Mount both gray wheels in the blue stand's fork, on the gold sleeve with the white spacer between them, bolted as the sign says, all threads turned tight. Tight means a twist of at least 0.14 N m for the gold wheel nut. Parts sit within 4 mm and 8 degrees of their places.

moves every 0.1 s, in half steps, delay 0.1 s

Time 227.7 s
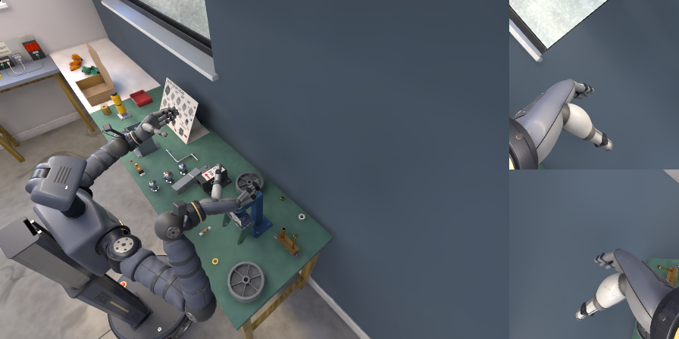C549 R490639364534484593591530472096t515488623i521606624m504606625r487607622l472604602e459714299 L421651441597483481486525404096t515512623i521394624m504394625r487393622l472396602e341712483

hold
R500498500 L500498500
R500490500e500492500 L500492500e500492500
R498482500e500482500 L500482500e500482500
R498474500e500474498 L498474500e500474500
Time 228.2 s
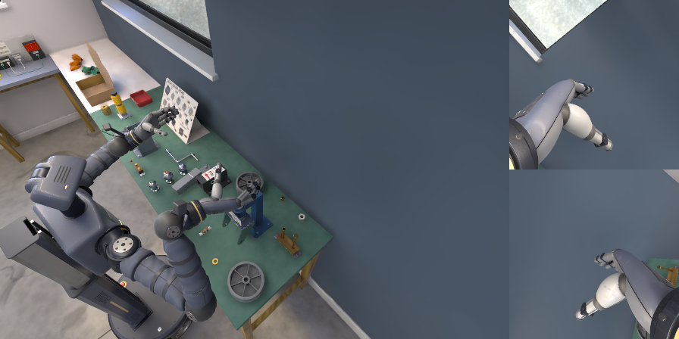C549 R490637364534484593591530472096t515488623i521606624m504606625r487607622l472604602e459712299 L421649441597483481486525404096t515512623i521394624m504394625r487393622l472396602e341710483

R498466500e500466498 L498466500e500466500
R498458500e500458500 L498460500e500460500
R500452500e502452504 L500454500e500454500
R500444502e504448510 L500446500e502450498
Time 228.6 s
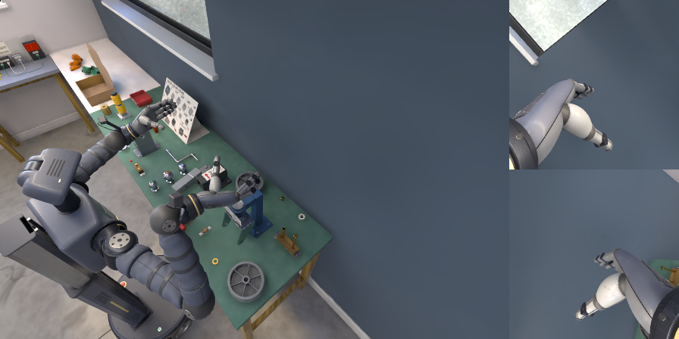C549 R490628364534484593591530472096t515488623i521606624m504606625r487607622l472604602e459703300 L421640441597483481486525404096t515512623i521394624m504394625r487393622l472396602e341701483

R500444502e504448508 L500446500e502450498
R500456500e500456500 L500456500e500458500
R500466498e500466498 L498464500e500464500
R498464498e500464500 L498462500e500462500
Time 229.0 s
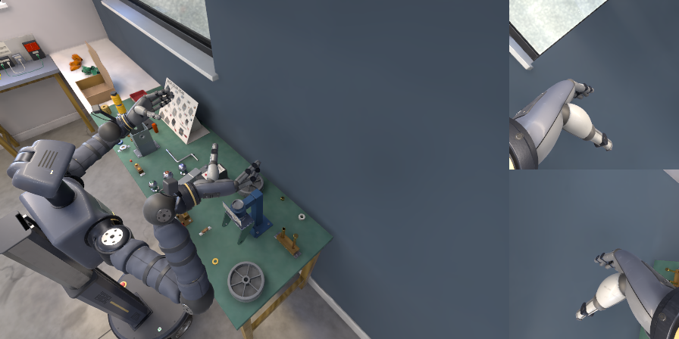C549 R490618364534484593591530472096t515488623i521606624m504606625r487607622l472604602e460694301 L421629441597483481486525404096t515512623i521394624m504394625r487393622l472396602e341691483

R498458502e500458498 L500458500e500458500
R500452502e500452500 L500454500e500456500
R500456500e500456498 L498458500e500458500
R498458500e500458498 L498458500e498458500
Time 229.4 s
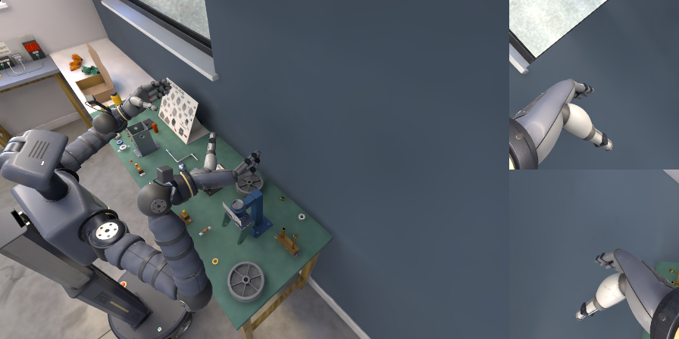C549 R490608364534484593591530472096t515488623i521606624m504606625r487607622l472604602e460684301 L421620441597483481486525404096t515512623i521394624m504394625r487393622l472396602e341682483

R498460500e500460500 L500460500e498460502
R500460498e500462500 L500462500e500462500
R500462500e500464498 L500464500e500464500
R500464500e500464498 L500464500e500464500
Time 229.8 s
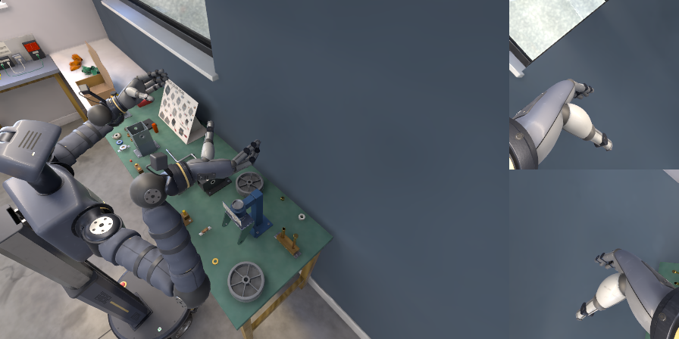C549 R490599364534484593591530472096t515488623i521606624m504606625r487607622l472604602e460675301 L421611441597483481486525404096t515512623i521394624m504394625r487393622l472396602e341673483

R500460500e500462500 L500460500e500462500
R500460500e500460502 L498460500e500462500
R498466500e500466500 L498466500e500466500
R498468500e500468498 L500468500e500468500
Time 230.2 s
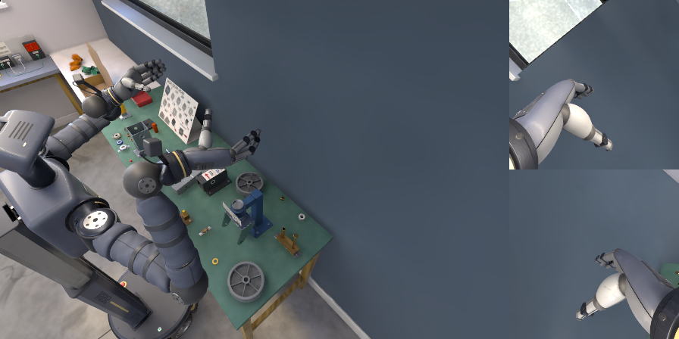C549 R490591364534484593591530472096t515488623i521606624m504606625r487607622l472604602e460667301 L421603441597483481486525404096t515512623i521394624m504394625r487393622l472396602e341665483

R500464500e500464500 L500464500e500464500
R500464500e500464498 L500464500e500464500
R500462500e500462500 L498462500e500462500
R498460500e500460498 L498462500e498460500
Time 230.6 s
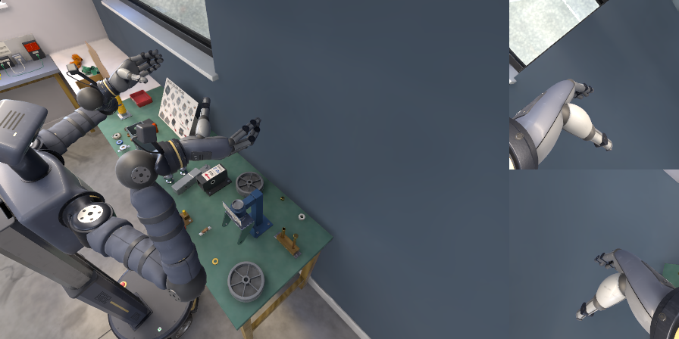C549 R490583364534484593591530472096t515488623i521606624m504606625r487607622l472604602e460659301 L421595441597483481486525404096t515512623i521394624m504394625r487393622l472396602e341657483

R498460500e500462498 L500462502e498462500
R498466500e500466500 L500466500e500466500
R500468500e500468500 L500466500e500468500
R500470500e500470500 L500470500e500470500
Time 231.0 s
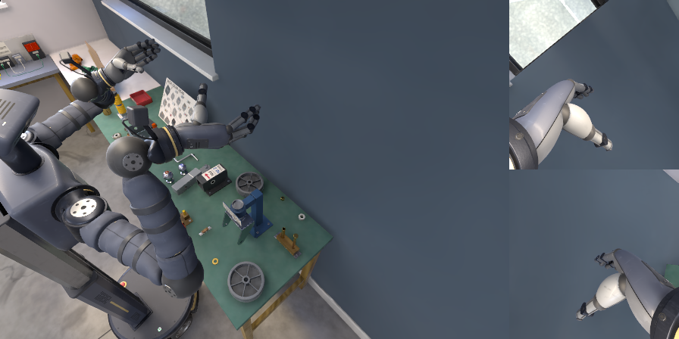C549 R490575364534484593591530472096t515488623i521606624m504606625r487607622l472604602e460651300 L421587441597483481486525404096t515512623i521394624m504394625r487393622l472396602e341649483

R500470500e500470500 L500470500e500470500
R500474502e498472498 L498472500e500472502
R498478500e494476490 L498480500e498476502
R498488500e496486490 L498490500e498486502
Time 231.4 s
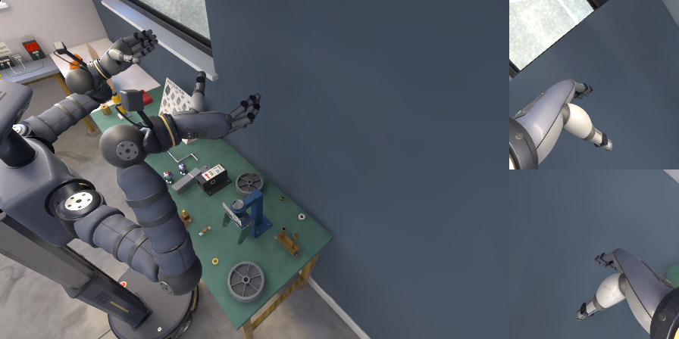C549 R490569364534484593591530472096t515488623i521606624m504606625r487607622l472604602e459645299 L421581441597483481486525404096t515512623i521394624m504394625r487393622l472396602e341643483

hold
hold
hold
hold
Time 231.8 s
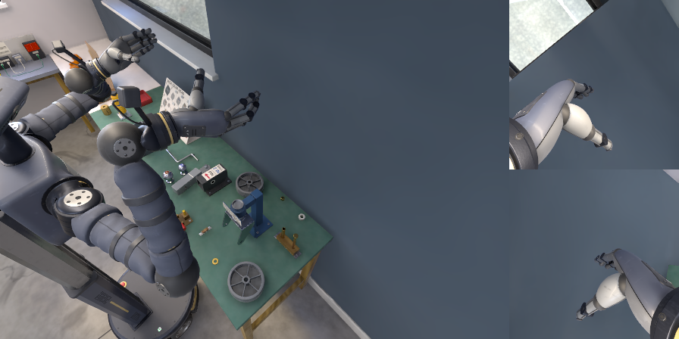C549 R490569364534484593591530472096t515488623i521606624m504606625r487607622l472604602e459644299 L421581441597483482486525404096t515512623i521394624m504394625r487393622l472396602e341642483

hold
B500500498
B500500493
B501500485
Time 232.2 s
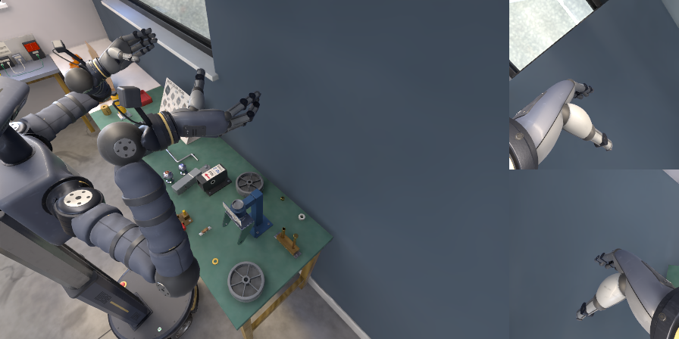C549 R490569363535484592591530471096t515488623i521606624m504606625r487607622l472604602e459644298 L421581441597483481485525404096t515512623i521394624m504394625r487393622l472396602e342642483

B501500476
R502500496 L504500498 B501500468
R502500494 B501500461
B502500454
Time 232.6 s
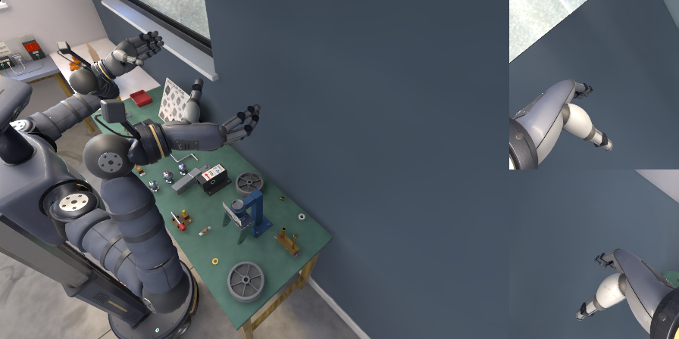C549 R490569349543484589588530463096t515488623i521606624m504606625r487607622l472604602e452644287 L429581433594483472476525406096t515512623i521394624m504394625r487393622l472396602e353642482

B502500447
L500498498 B502500441
R498500498 B502500436
B502500431
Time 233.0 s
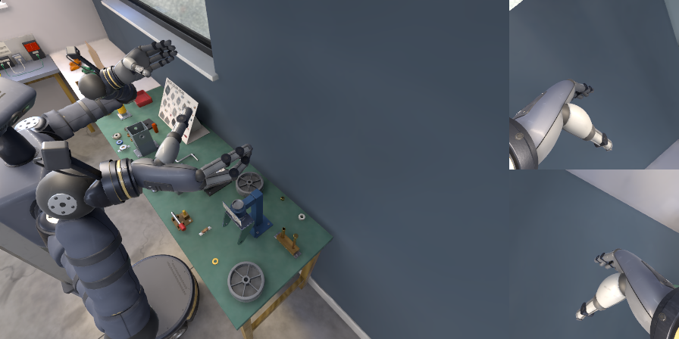C549 R485569321558484580580530448096t515488623i521606624m504606625r487607622l472604602e437644267 L441581415588483455460524412096t515512623i521394624m504394625r487393622l472396602e375642477

B502500427
B503500423
B503500421
B503500420
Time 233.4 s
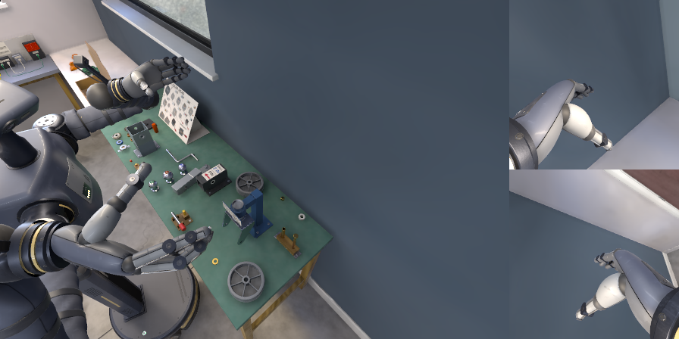C549 R472569287575484564565530431096t515488623i521606624m504606625r487607622l472604602e413644246 L451581388575483436440525423096t515512623i521394624m504394625r487393622l472396602e402642465

B502500419
L498500500 B502500419
B503500420
B503500422
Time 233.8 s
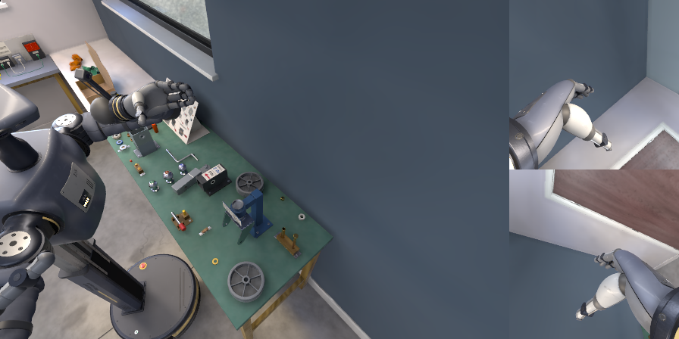C549 R450569256589484543546530417096t515488623i521606624m504606625r487607622l472604602e383644231 L454581359557483420423525441096t515512623i521394624m504394625r487393622l472396602e426642445

B503500424
B502500428
B502500432
B502500437
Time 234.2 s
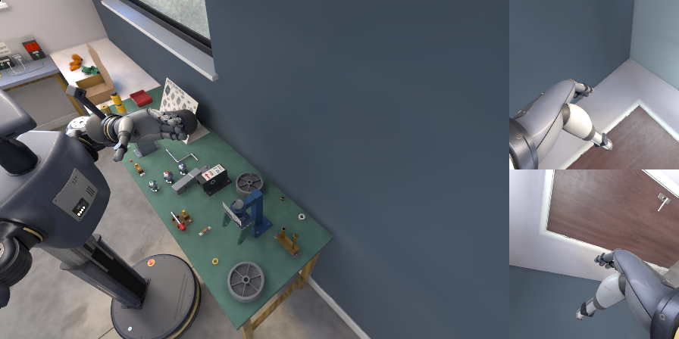C549 R424569233596484522526530408096t515488623i521606624m504606625r487607622l472604602e353644224 L451581333537483409412525459096t515512623i521394624m504394625r487393622l472396602e443642423

B502500443
B502500450
R502500502 L502500504 B502500457
B502500464
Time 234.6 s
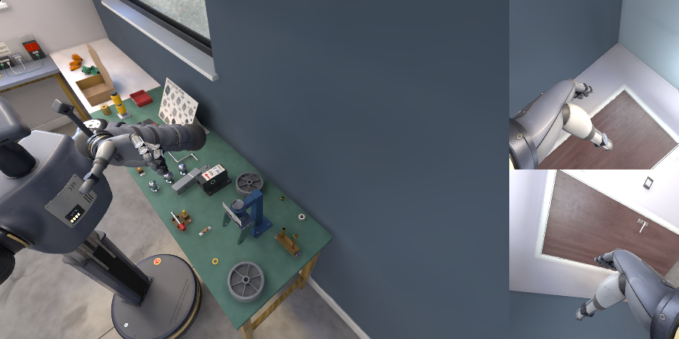C549 R403569221598484507512530405096t515488623i521606624m504606625r487607622l472604602e331644223 L445581315522483404407525474096t515512623i521394624m504394625r487393622l472396602e452642405

R504498504 B501500472
B501500480
B500500488
R502500502 L500500504 B501500495
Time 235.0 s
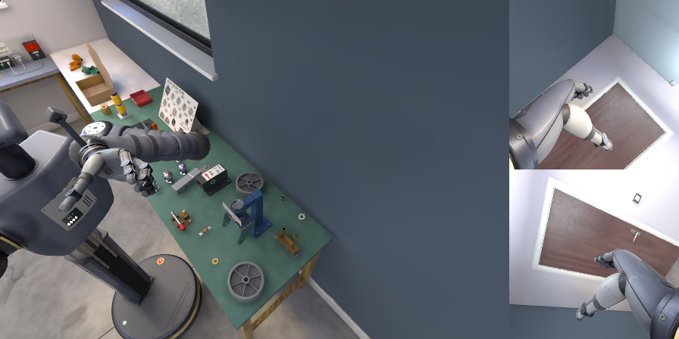C549 R394569217599484500505530405096t515488623i521606624m504606625r487607622l472604602e322644223 L442581308516483403405525480096t515512623i521394624m504394625r487393622l472396602e455642398

B510500499
B525500501
L514502498 B539500500
B549500499
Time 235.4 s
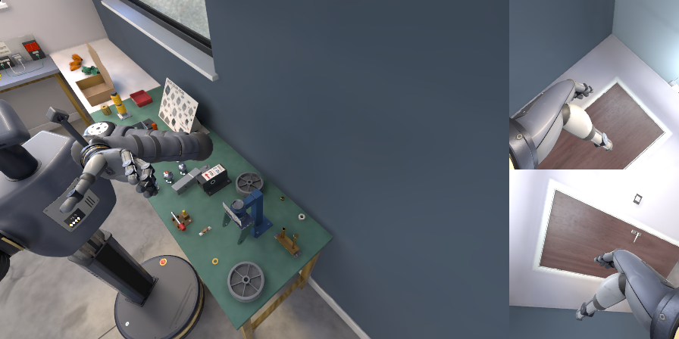C549 R400568215599483500505530405096t515488623i521606624m504606625r487607622l472604602e331644220 L449580306516482403405525480096t515512623i521394624m504394625r487393622l472396602e464642395

B553500499
B552500499
B544500499
B531500499
